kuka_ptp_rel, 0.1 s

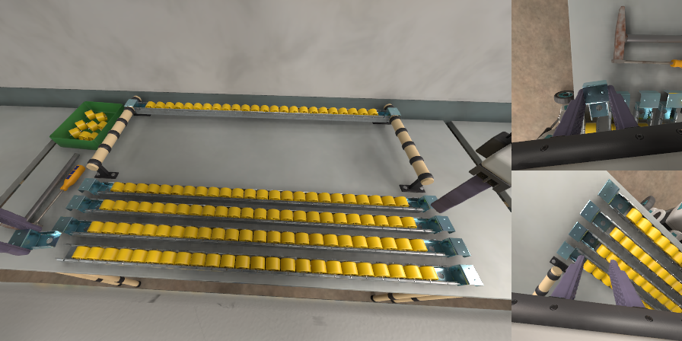R joints 65 84 -63 117 89 -93 2, 362 -402 137, 0 1 -100, -50 86 1, 47. L joints 35 113 -65 115 97 -57 -77, 254 532 63, 1 0 -100, 99 14 1, 40. Torso joints 385. Base. Head 3 54. Camera 142 3 524, 58 3 -81, 5 -100 0

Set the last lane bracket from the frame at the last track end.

R: PTP_REL {A1 -0.04, A2 0.04, A3 -0.03, A4 -0.01, A5 -0.01, A6 0.08, A7 -0.05}
L: PTP_REL {A1 -0.38, A2 -0.83, A3 -1.63, A4 -0.43, A5 -1.18, A6 1.76, A7 0.32}
L: GRIP(29.6)
